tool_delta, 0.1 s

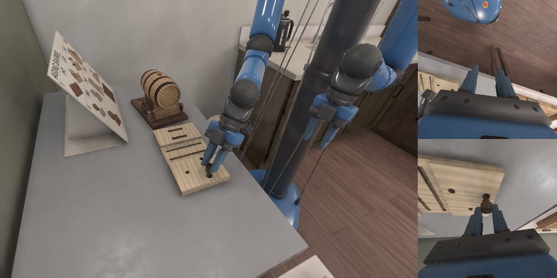R 44 446 431, -33 88 -34, 72 0 -69, 25. L 340 357 472, -9 99 -7, 62 0 -79, 40. Base. Camera 515, 6 63 78, 100 -9 0

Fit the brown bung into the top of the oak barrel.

R490487479500500500475 B500500500
